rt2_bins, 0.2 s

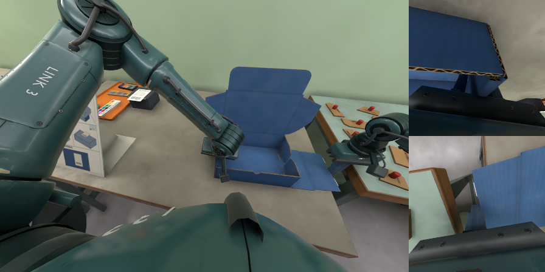R 445 -378 10, 1 -1 -100, -8 100 -1, 0. L 421 40 21, 44 16 -89, -7 99 14, 34. Base. Head 12 46. Camera 106 16 442, 68 14 -72, 21 -98 0

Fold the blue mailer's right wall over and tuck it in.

0 128 129 138 148 130 129 255 128 128 128 128 128 128 176 128 128 128 128 128
